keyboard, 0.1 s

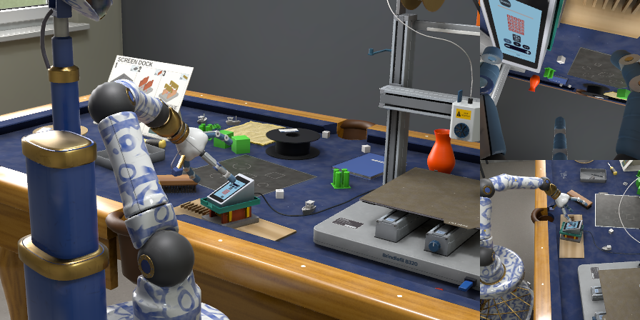R -53 653 2025, 62 67 41, -44 -13 89, 140, tips 0 -83 146, 65 38 147, -66 38 147. Base. Camera 794, 0 30 95, 100 -1 0

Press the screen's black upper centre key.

> a1 r1 w4 z2
